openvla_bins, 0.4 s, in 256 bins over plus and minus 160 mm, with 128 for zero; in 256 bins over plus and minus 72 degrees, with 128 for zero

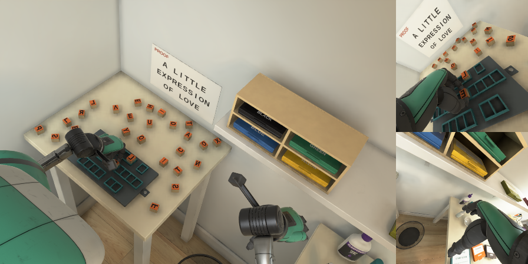R 169 236 858, -13 62 77, 87 -30 39, 96, tips 15 -12 123, 21 106 124, 4 106 125, -13 107 122, -28 104 102. L -268 99 1200, -13 62 77, -60 57 -56, 9, tips 15 -30 124, 15 -64 125, 7 -45 63, -10 -42 56, -22 -42 51. Base. Camera 1060, 13 -62 -77

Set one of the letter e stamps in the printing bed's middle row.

128 128 128 128 128 128 255 128 128 128 128 128 128 128 128 128 128 128 128 128 128 128 128 128 129 128 128 128 32 127 140 131 126 116 131 128 128 128 128 128 128 128 128 128 128 128 128
